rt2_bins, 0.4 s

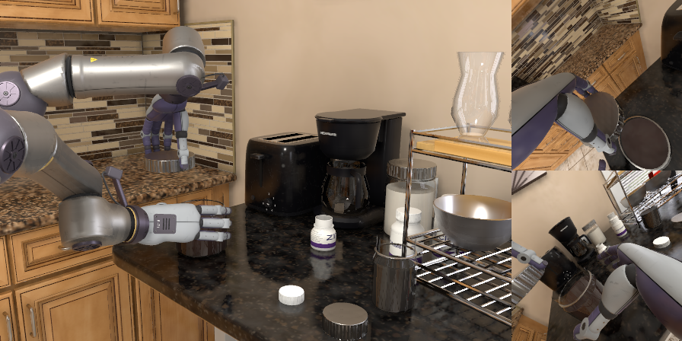R 526 279 98, 47 81 -33, 87 -50 1, 106, tips 17 -24 129, 30 127 130, 5 128 130, -19 128 126. L 525 388 200, 1 0 -100, 13 -99 0, 100, tips 16 7 137, 28 -108 138, 6 -110 137, -17 -105 134. Camera 253 -624 413, 41 88 -23, 91 -42 0

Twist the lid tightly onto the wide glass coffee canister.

0 145 153 109 128 128 128 0 128 128 128 128 128 128 128 128 128 128 128 128 142 116 106 128 128 128 49 128 128 128 128 128 128 128 128 128 128 128 128
